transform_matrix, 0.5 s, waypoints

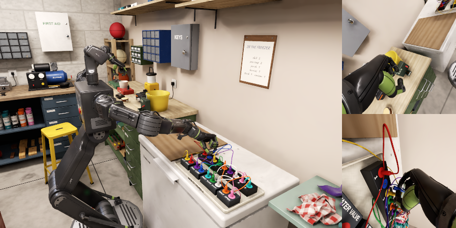R 519 -499 82, 19 -66 -73, 97 26 1, 1, tips 18 35 106, 20 56 108, 7 45 62, -10 43 56, -22 42 51. L 295 396 373, 0 2 -100, -87 49 1, 11, tips 18 -28 106, 17 -66 108, 6 -43 74, -10 -40 66, -21 -39 59. Base. Camera -190 -1291 686, 46 82 -34, 87 -49 0
right matrix: -0.184 0.965 0.185 0.519 0.705 0.261 -0.659 -0.499 -0.685 0.009 -0.729 0.082; gripper: 0.001; thumb: 0.018 0.035 0.106; index: 0.020 0.056 0.108; middle: 0.007 0.045 0.062; ring: -0.010 0.043 0.056; little: -0.022 0.042 0.051
left matrix: -0.493 -0.870 0.000 0.295 -0.870 0.493 0.017 0.396 -0.015 0.009 -1.000 0.373; gripper: 0.011; thumb: 0.018 -0.028 0.106; index: 0.017 -0.066 0.108; middle: 0.006 -0.043 0.074; ring: -0.010 -0.040 0.066; little: -0.021 -0.039 0.059
base: 0.000 0.000 0.000

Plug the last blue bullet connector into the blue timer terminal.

right matrix: -0.184 0.965 0.185 0.517 0.705 0.261 -0.659 -0.494 -0.685 0.009 -0.729 0.069; gripper: 0.000; thumb: 0.018 0.041 0.103; index: 0.020 0.049 0.104; ring: -0.010 0.044 0.055; little: -0.021 0.042 0.051
left gripper: 0.012; thumb: 0.017 -0.028 0.106; middle: 0.006 -0.043 0.075; little: -0.022 -0.039 0.059
